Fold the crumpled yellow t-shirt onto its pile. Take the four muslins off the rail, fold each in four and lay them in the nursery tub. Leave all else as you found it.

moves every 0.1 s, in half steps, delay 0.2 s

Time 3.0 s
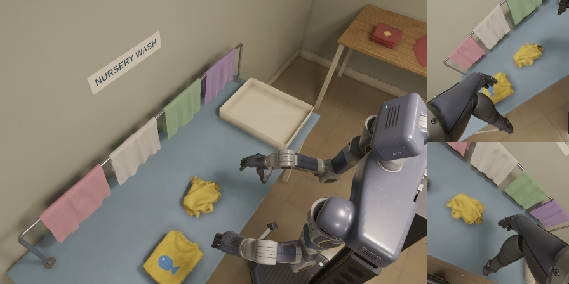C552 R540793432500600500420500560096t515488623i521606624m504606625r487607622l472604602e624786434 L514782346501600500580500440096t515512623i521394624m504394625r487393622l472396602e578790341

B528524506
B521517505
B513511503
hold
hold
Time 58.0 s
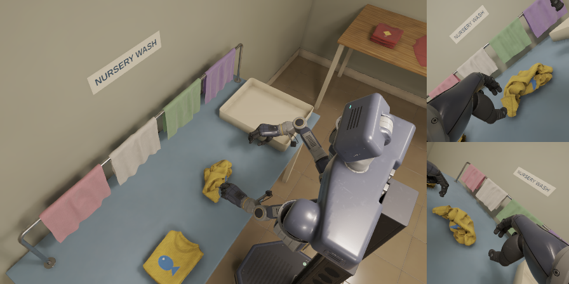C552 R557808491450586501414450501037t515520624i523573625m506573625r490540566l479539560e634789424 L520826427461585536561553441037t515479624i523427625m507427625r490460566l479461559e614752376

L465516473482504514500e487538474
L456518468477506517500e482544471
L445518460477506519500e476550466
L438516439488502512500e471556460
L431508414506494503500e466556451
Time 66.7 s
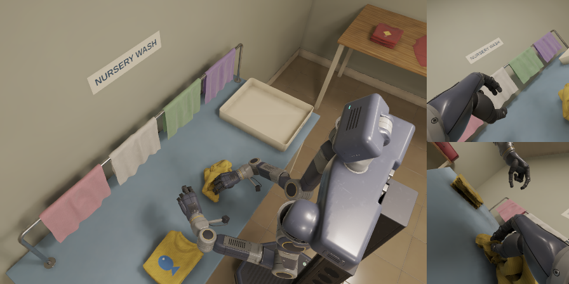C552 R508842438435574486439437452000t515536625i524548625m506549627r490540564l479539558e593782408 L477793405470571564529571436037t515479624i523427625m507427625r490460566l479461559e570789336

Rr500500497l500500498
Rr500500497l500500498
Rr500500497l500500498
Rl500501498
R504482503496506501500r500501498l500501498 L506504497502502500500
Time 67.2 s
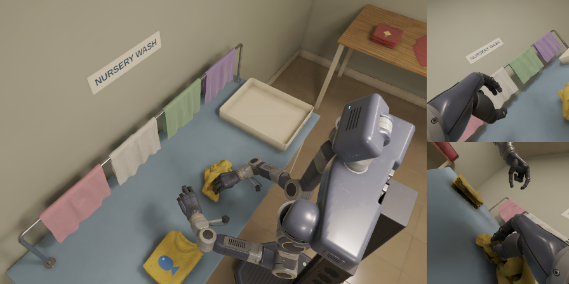C552 R508842438435574486439437452000t514536625i523548625m506549626r490540560l479540554e593782408 L477793405470571564529571436037t515479624i523427625m507427625r490460566l479461559e570789336

R503456506490514501500 L513512492504502501500
R505438509488520498500r499501498l500501499 L516516488506502503500
R505434511488524498500r499501499l500501499 L518516488508502503500
R503436510486524498500 L516516488508502503500
R502438512486522498500r500502499e492480456 L516516490506502503500
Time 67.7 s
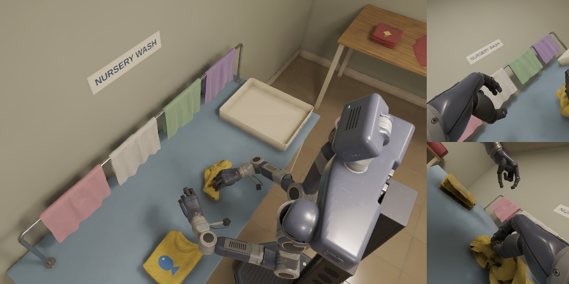C552 R508832440434574488434435464000t514536625i523548625m506549626r490541557l478541552e597781399 L479796403470568567527573438037t515479624i523427625m507427625r490460566l479461559e573789335

R502438514486522498500 L513514492506502503500
R502438514486522498500 L511512491506502503500
R502438514490520499500 L511512491506502503500
R504438517492520501500 L511512493506502503500
R504440517494516503500 L509510495506502503500
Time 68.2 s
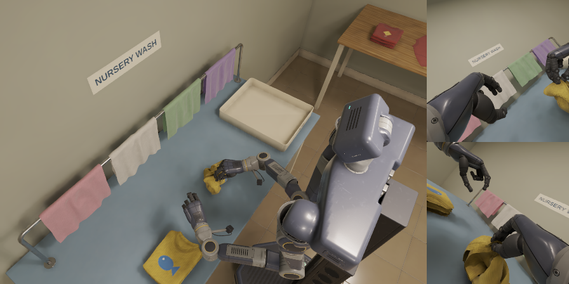C552 R509815443433574493427433488000t514536625i523547625m506549626r490543556l478542551e594775388 L482800401470563571524578442037t515479624i523427625m507427625r490460566l479461559e576788335

R503440519497512504500 L508508497
R503440519501512504500 L508508499504502501500
R503440519501510504500e484480486 L510508499504502501500
R503440519501510504500 L510508499504502503500
R503440521501512504500 L510508499504502503500
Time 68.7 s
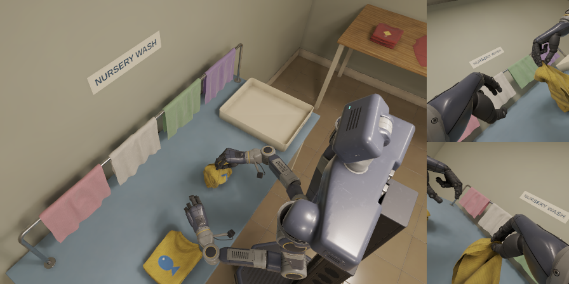C552 R509798449431572500428431500000t514536625i523547625m506549626r490543556l478542551e591770382 L484803400470559575522581445037t515479624i523427625m507427625r490460566l479461559e577788335

R503440521499510504500 L512508502504500503500
R503440523499510504500 L512508502504500501500
R503440525501512504500 L512508504504502501500
R505442525501512504500e476482497 L512508504504502503500
R505442525501510504500e474480500 L512506504506502503500
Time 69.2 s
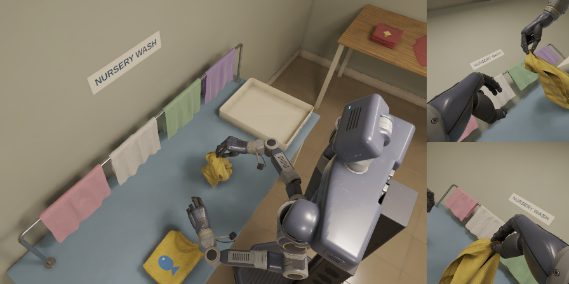C552 R509782455429570508430429507000t514536625i523547625m506549626r490543556l478542551e587766381 L486805400470556577521583448037t515479624i523427625m507427625r490460566l479461559e578788335

R503440525501510504500 L512506504
R503442525499512504500 L511504506504502501500
R504442527499512504500 L511506508504502501500
R504442529501510504500 L511504508504500503500
R502442529501510504500e466476509 L513504508504500503500
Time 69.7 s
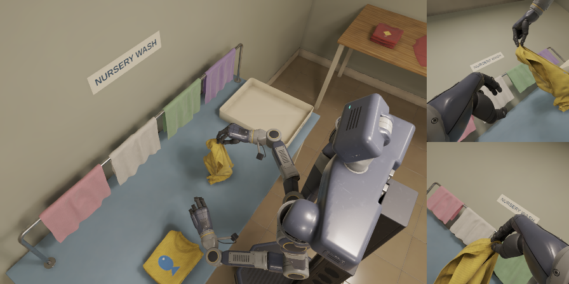C552 R509766462428568516434426514000t514536625i523547625m506549626r490543556l478542551e580760381 L489807402471552580519585451037t515479624i523427625m507427625r490460566l479461559e579787334

R502444529501512504500e464470509 L513504510504502503500
R504444531499512504500e466470511 L511502510504502501500
R504442531499512504500e468472514 L509500509504502501500
R504442531501510504500e468470516 L511502510504502503500
R503458523502508502500 L509502507504500503500
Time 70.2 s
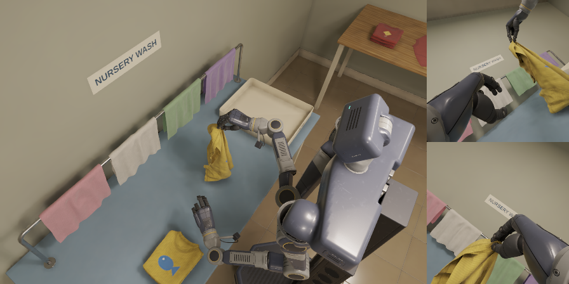C552 R509750471428565523438424520000t514536625i523547625m506549626r490543556l478542551e571753384 L491808404471549582517587454037t515479624i523427625m507427625r490460566l479461559e579787334

R503482510 L506498503
L504498501500500500500
R504498499500500502500
hold
hold
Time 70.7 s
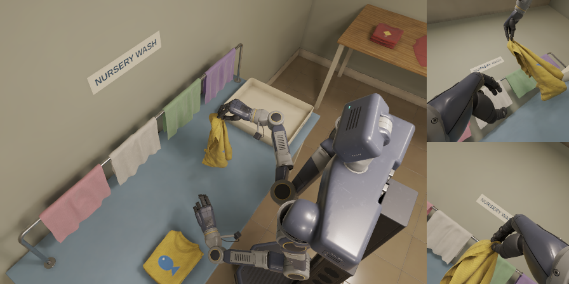C552 R509743475428564527440423523000t514536625i523547625m506549626r490543556l478542551e568750385 L493809406471547583516588456037t515479624i523427625m507427625r490460566l479461559e580787334

hold
hold
R504500501 L502498500
hold
hold
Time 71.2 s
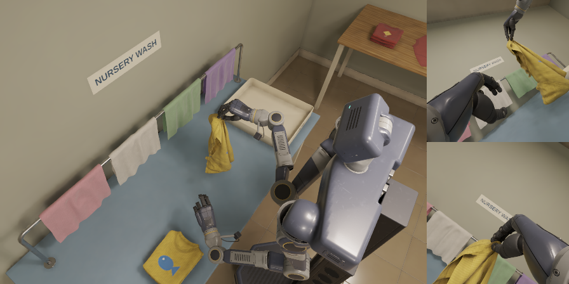C552 R509743475428564527440423523000t514536625i523547625m506549626r490543556l478542551e568750385 L493809406471547583516588456037t515479624i523427625m507427625r490460566l479461559e579787334

hold
R502496498 L504496501
R502486498e500488502 L504486501e498488498
R504472501e500472502 L502472500e496472497
R504458501e498460502 L502458500e498460500
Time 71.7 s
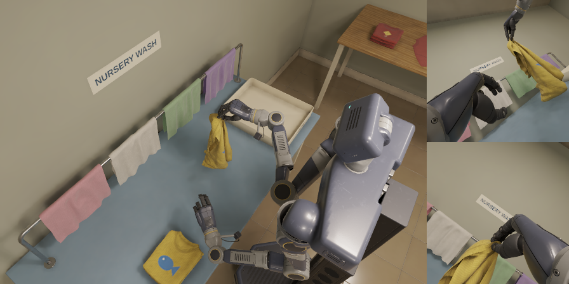C552 R509743475428564527440423523000t514536625i523547625m506549626r490543556l478542551e568749385 L493808406471547583516588456037t515479624i523427625m507427625r490460566l479461559e580786334

R504448501e495454503 L504448501e500458500
R504446501e495454503 L504448499e500458498
R504454499e498458502 L504456499e498460500
R502460498e500460500 L502460500e498462502
R502460498e498460502 L502460500e498462502
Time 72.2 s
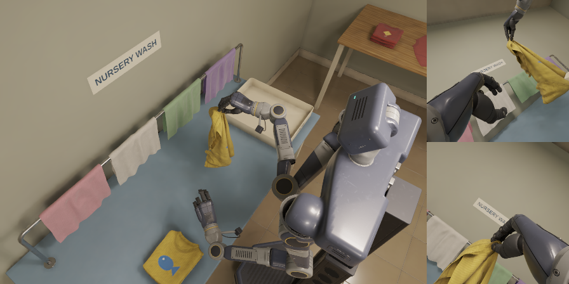C552 R509730475428564527440423523000t514536625i523547625m506549626r490543556l478542551e568737386 L493795406471547583516588456037t515479624i523427625m507427625r490460566l479461559e580775333

R502462500e500462502 L502462500e498462500
R504462501e500462502 L502462500e498462500
R504468501e502464500 L502466500e496462501
R504480499e504474499 L504480499e496468501
hold
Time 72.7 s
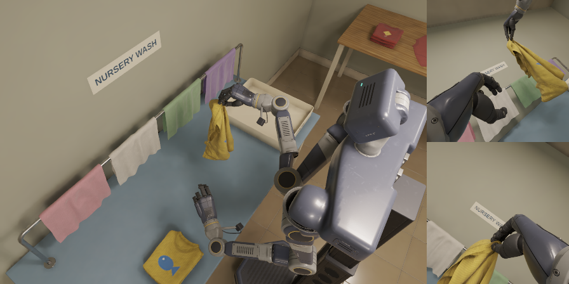C552 R509720475428564527440423523000t514536625i523547625m506549626r490543556l478542551e568727386 L493785406471547583516588456037t515479624i523427625m507427625r490460566l479461559e580764333

L502498500
R502498500
hold
hold
hold
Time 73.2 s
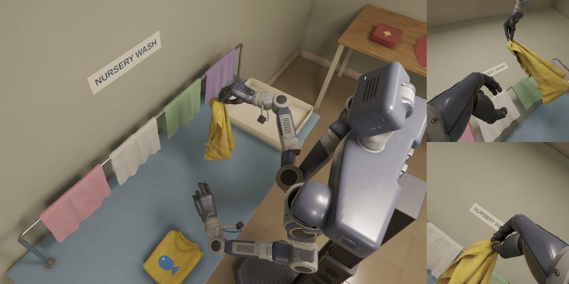C552 R509718475428564527440423523000t514536625i523547625m506549626r490543556l478542551e568725385 L493784406471547583516588456037t515479624i523427625m507427625r490460566l479461559e579762334

hold
hold
hold
hold
hold
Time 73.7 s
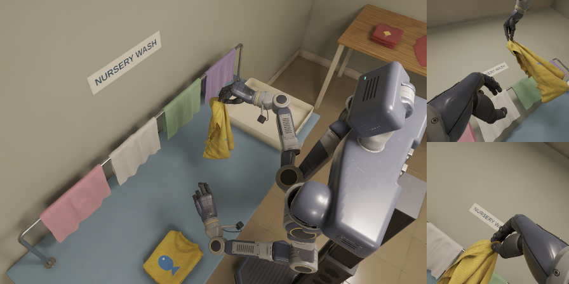C552 R509718475428564527440423523000t514536625i523547625m506549626r490543556l478542551e568725385 L493783406471547583516588456037t515479624i523427625m507427625r490460566l479461559e579762334

hold
hold
hold
hold
hold
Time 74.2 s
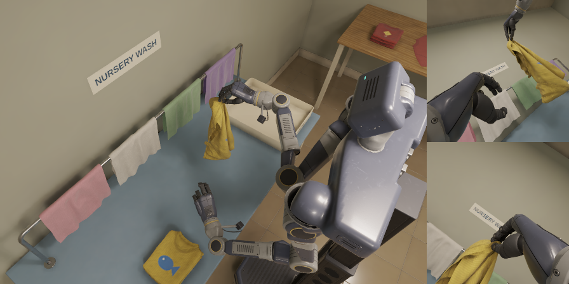C552 R509718475428564527440423523000t514536625i523547625m506549626r490543556l478542551e568725385 L493783406471547583516588456037t515479624i523427625m507427625r490460566l479461559e579762334

hold
hold
hold
hold
hold
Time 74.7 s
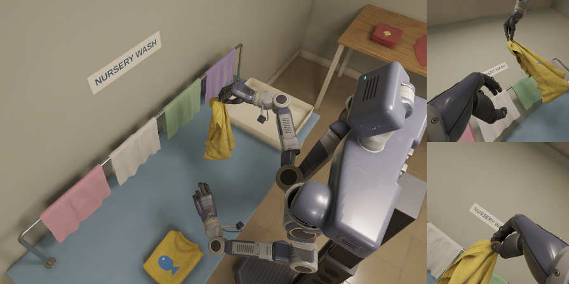C552 R509718475428564527440423523000t514536625i523547625m506549626r490543556l478542551e568725385 L493783406471547583516588456037t515479624i523427625m507427625r490460566l479461559e579762334

hold
hold
hold
hold
hold
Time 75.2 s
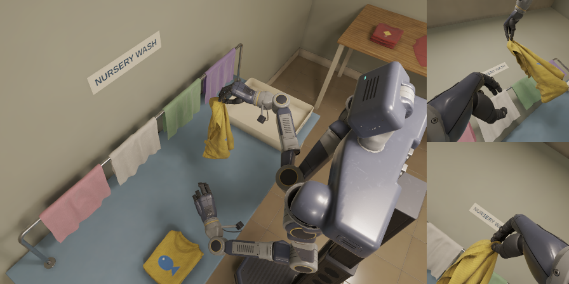C552 R509718475428564527440423523000t514536625i523547625m506549626r490543556l478542551e568725385 L493783406471547583516588456037t515479624i523427625m507427625r490460566l479461559e579762334

hold
hold
hold
hold
hold
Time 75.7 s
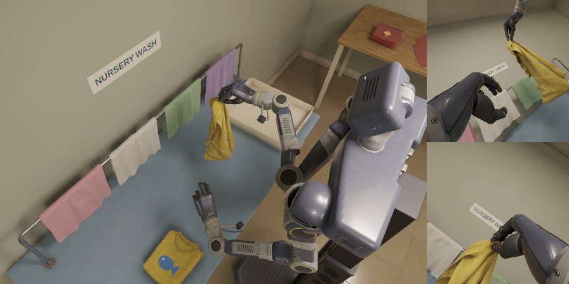C552 R509718475428564527440423523000t514536625i523547625m506549626r490543556l478542551e568725385 L493783406471547583516588456037t515479624i523427625m507427625r490460566l479461559e579762334

hold
hold
L496494514500498488500t500503500i500497500m500497500
L492490527498494473500
L491490533498494469500
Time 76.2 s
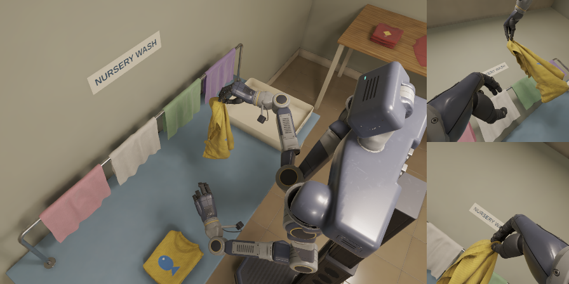C552 R509718475428564527440423523000t514536625i523547625m506549626r490543556l478542551e568725385 L492783406471548583517588456037t515479624i523427625m507427625r490460566l479461559e579762333

L491490533498494469500
L491490535498494469500
L493490535498494469500
L495492536496494469500
L497492536496492469500
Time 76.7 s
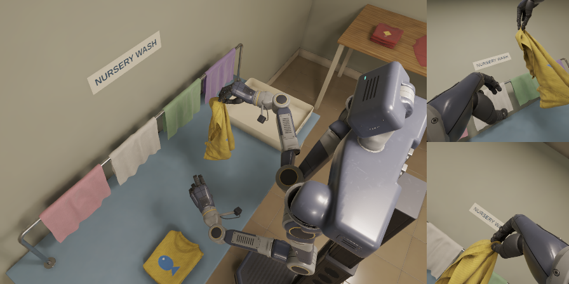C552 R509718475428564527440423523000t514536625i523547625m506549626r490543556l478542551e568725385 L490781416482556581544578456043t515482624i523424626m507424625r490460566l479461559e577763332

L497490538498492469500
L497490538498494469500
L497490538498494469500
L498490540498494469500
L498490540500494470500
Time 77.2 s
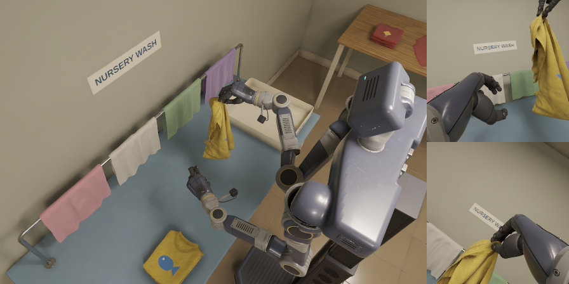C552 R509718475428564527440423523000t514536625i523547625m506549626r490543556l478542551e568725385 L488780426495562579568560457043t515482624i523424626m507424625r490460566l479461559e571764333

L500492540502496468500
L500492540506500469500
L502492543512502471500
L502494545514504472500
L504496545514504472500
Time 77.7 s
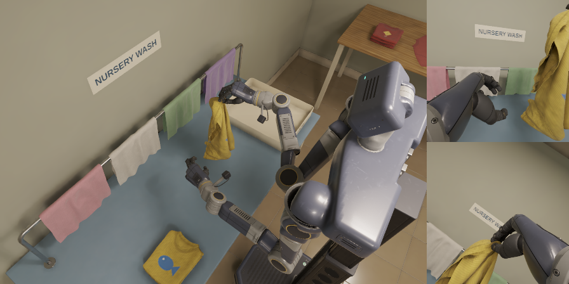C552 R509718475428564527440423523000t514536625i523547625m506549626r490543556l478542551e568725385 L488777438511558580583538460043t515482624i523424626m507424625r490460566l479461559e561765336

L506494545514504474500
L508494547514504474500
L509496550514504472500
L511496552514504472500
L511494552514504472500
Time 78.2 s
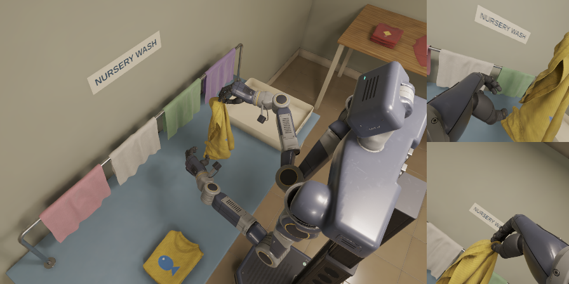C552 R509718475428564527440423523000t514536625i523547625m506549626r490543556l478542551e568725385 L490776451529542586590520461043t515482624i523424626m507424625r490460566l479461559e552764342

L512496548513504476500
L508498529508502485500
hold
hold
hold
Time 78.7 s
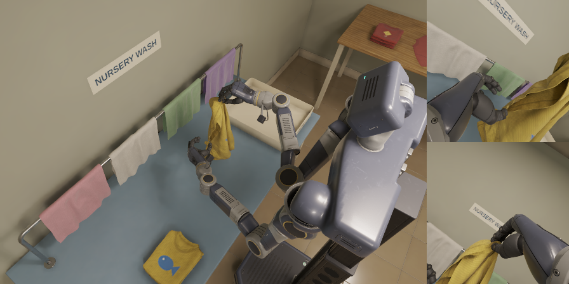C552 R509718475428564527440423523000t514536625i523547625m506549626r490543556l478542551e568725385 L492775463538525589591505459043t515482624i523424626m507424625r490460566l479461559e546762347

hold
hold
L502498500
hold
L504498503500504500500
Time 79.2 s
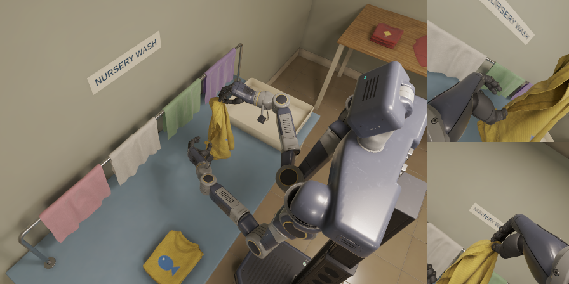C552 R509718475428564527440423523000t514536625i523547625m506549626r490543556l478542551e568725385 L492775463538525589591505459043t515482624i523424626m507424625r490460566l479461559e546762347

L503502510498518498500
L502504516495528493500
L503504519495530493500
L505506521495528493500
L509504521495526495500
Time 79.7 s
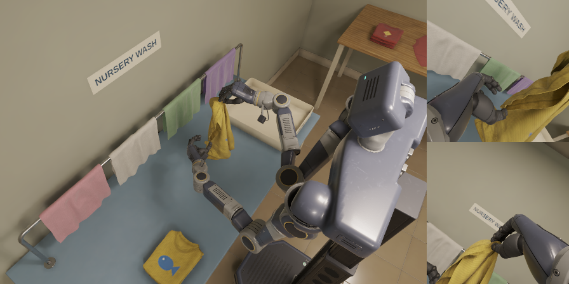C552 R509718475428564527440423523000t514536625i523547625m506549626r490543556l478542551e568725385 L493776466554526580583501444043t515482624i523424626m507424625r490460566l479461559e538759352

L513504522496522497500
L515506522498516498500
L517506525498512498500
L518506527498510498500
L519504525498508498500
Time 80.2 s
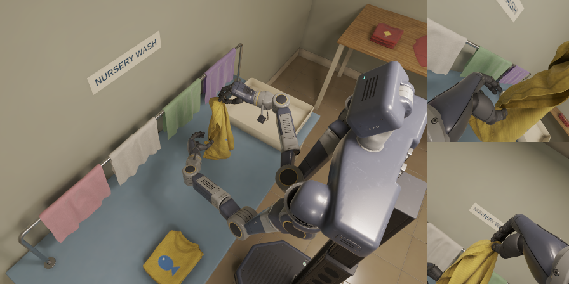C552 R509718475428564527440423523000t514536625i523547625m506549626r490543556l478542551e568725385 L496778472569525568571496429043t515482624i523424626m507424625r490460566l479461559e529753360

hold
hold
hold
L502498498
hold
hold
